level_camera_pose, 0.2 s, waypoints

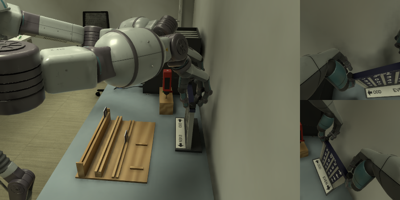R 157 423 777, 0 100 0, 90 0 44, 31, tips 21 32 153, 30 83 155, 6 84 154. L 180 423 991, 0 100 1, -98 0 -19, 30, tips 21 -33 153, 30 -84 154, 5 -83 154. Base. Camera 1433, 0 47 88, 100 0 0
R539606444500600500590500544031t500500500i500500500m500500500 L545606498500600501402500481030t500500500i500500500m500500500 B500500500

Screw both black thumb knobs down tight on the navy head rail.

R539606444500600500590500544027t500504500i500497500m500496500 L545606498500600501402500481028t500497500i500502500m500502500
